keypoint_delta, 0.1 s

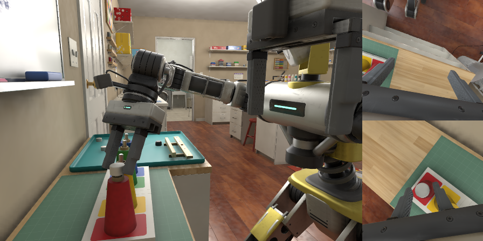R -115 157 403, -24 88 -41, -87 0 50, 42. L 122 36 257, 0 100 0, 31 0 -95, 110. Base. Camera 304, 0 18 98, 100 0 0

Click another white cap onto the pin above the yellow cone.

R500497501500500500500500500 L500500500 B500500500
